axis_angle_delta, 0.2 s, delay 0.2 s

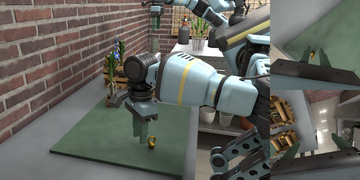R 534 -284 287, 0 0 -100, 0 -100 0, 110. L 404 519 67, 0 0 -100, 69 -73 0, 30. Base. Camera 253 1066 433, 27 -89 -36, -96 -29 0

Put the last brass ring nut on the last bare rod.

right position: 0.0 0.0 0.0
left position: -2.7 -2.6 -1.9; rotation: -0.06 0.03 -1.00 0.5
base: 0.0 0.0 0.0
